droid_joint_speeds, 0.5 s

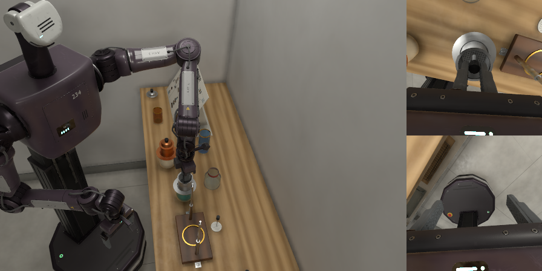R joints -9 5 -26 114 3 -104 23, 365 -91 101, 0 0 -100, 0 -100 0, 110. L joints 102 48 -127 109 -61 -2 -157, 430 233 151, 0 0 -100, 82 -58 0, 18. Torso joints 822. Base. Camera 868 -423 1211, -34 61 -72, 84 55 6

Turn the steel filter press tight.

[0.00, 0.00, 0.00, 0.00, 0.00, 0.00, 0.00, 0.00, -0.04, 0.02, 0.06, 0.00, -0.04, -0.02, 0.37, 0.70, 0.000, 0.000, 0.000, 0.000]
